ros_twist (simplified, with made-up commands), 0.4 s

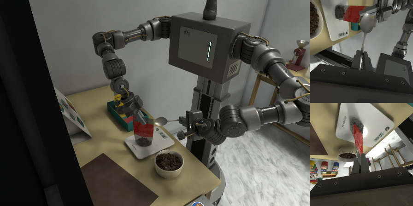R 478 -15 159, -26 48 -84, -88 -47 0, 2. L 421 166 238, -33 -85 -40, -21 -34 91, 9. Base. Camera 1058 604 808, -61 -58 -54, -70 72 3

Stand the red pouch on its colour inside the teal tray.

right_twist: {linear: {x: -0.001, y: -0.001, z: 0.081}, angular: {x: 0.00, y: 0.00, z: 0.00}}
right_gripper: {position: 0.000}
left_twist: {linear: {x: 0.000, y: 0.000, z: 0.000}, angular: {x: 0.00, y: 0.00, z: 0.00}}
left_gripper: {position: 0.000}
cmd_vel: {linear: {x: 0.000, y: 0.000}, angular: {z: 0.000}}
